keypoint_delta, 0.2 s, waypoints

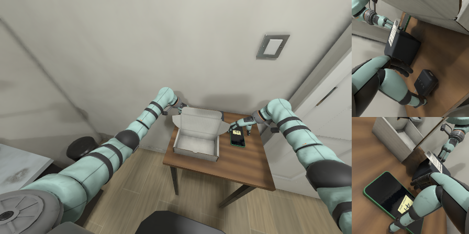R 317 524 387, 0 100 -1, -96 0 27, 81, tips 13 -10 103, 18 89 104, 3 90 105. L 43 509 515, 8 94 33, -97 0 23, 56, tips 13 -5 105, 18 -73 106, 4 -74 105. Base. Camera 1352, -3 71 70, 100 4 0

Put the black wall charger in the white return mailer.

R500513501t500500500i500500500m500500500 L499514500495500500504500498t500500500i500500500m500500500 B500500500
